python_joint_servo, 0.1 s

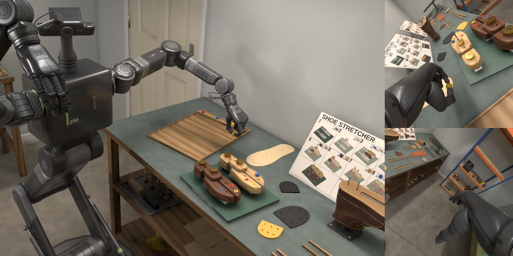R joints 128 48 -64 82 -94 116 -147, 421 -305 579, 0 0 -100, 100 0 0, 96, tips 15 -12 123, 21 106 124, 4 106 125, -13 107 122, -28 104 102. L joints 66 103 -81 94 112 -39 -28, 356 580 124, 0 0 -100, -99 16 0, 5, tips 18 -32 107, 18 -60 108, 7 -44 65, -10 -42 58, -22 -41 52. Torso joints 301. Base. Camera 1285 -775 1022, -58 67 -47, 73 68 6
right.servo_j([2.241, 0.834, -1.113, 1.430, -1.646, 2.016, -2.565])
right.gripper.move(0.096)
right.move_thumb(0.015, -0.012, 0.123)
right.move_index(0.021, 0.106, 0.124)
right.move_middle(0.004, 0.106, 0.125)
right.move_ring(-0.013, 0.107, 0.122)
right.move_little(-0.028, 0.104, 0.102)
left.servo_j([1.154, 1.796, -1.420, 1.648, 1.948, -0.679, -0.494])
left.gripper.move(0.005)
left.move_thumb(0.018, -0.032, 0.107)
left.move_index(0.018, -0.060, 0.108)
left.move_middle(0.007, -0.044, 0.065)
left.move_ring(-0.010, -0.042, 0.058)
left.move_little(-0.022, -0.041, 0.052)
torso.move(0.301)
base.move(0.000, 0.000, 0.000)

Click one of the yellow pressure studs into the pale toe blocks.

left.servo_j([1.164, 1.623, -1.339, 1.581, 1.886, -0.769, -0.497])
left.gripper.move(0.001)
left.move_thumb(0.018, -0.034, 0.105)
left.move_index(0.019, -0.056, 0.106)
left.move_middle(0.007, -0.045, 0.065)
left.move_ring(-0.010, -0.043, 0.058)
left.move_little(-0.021, -0.041, 0.052)
